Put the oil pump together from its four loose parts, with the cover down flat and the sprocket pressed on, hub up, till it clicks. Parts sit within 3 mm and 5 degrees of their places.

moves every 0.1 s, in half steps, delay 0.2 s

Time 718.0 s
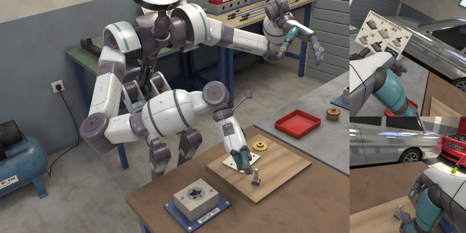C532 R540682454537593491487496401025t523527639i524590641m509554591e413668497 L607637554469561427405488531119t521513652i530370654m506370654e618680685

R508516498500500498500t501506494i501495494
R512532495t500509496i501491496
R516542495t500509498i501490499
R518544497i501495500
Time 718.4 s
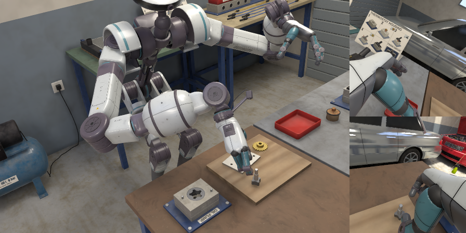C532 R541684454537592491487496401028t524525635i525591636m509555593e414668497 L607637554469561427405488531119t521513652i530370654m506370654e618680685

R518538497i500496500
R514532497t501500500
R510526497t500500501
R506518500t500497500i500499500
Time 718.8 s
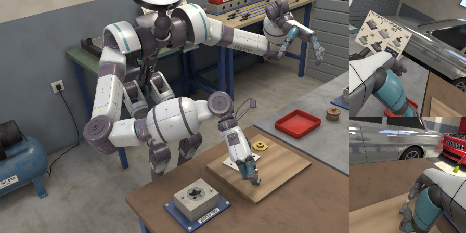C532 R545692453537592491487496401015t524533633i526583635m509555593e416672498 L607637554469561427405488531119t521513652i530370654m506370654e618680685

R504510500t500502499i501496499m500500499
Rt500501500i500500499m500500501
Rt500502499i500499499m500499500
Rt500501500i500502500m500500501
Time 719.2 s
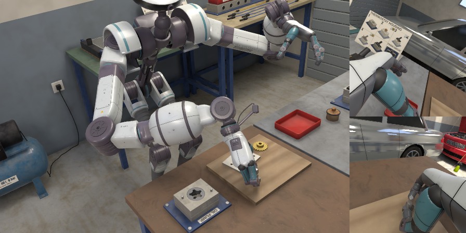C532 R546696453538592491487496401015t524532633i526581635m509555592e417673498 L607637554469561427405488531119t521513652i530370654m506370654e618680685

Ri500501501
Ri500499501
Rt499504501i500496501
R500500498i500495500
Rt500504500i501495500
Ri501495500
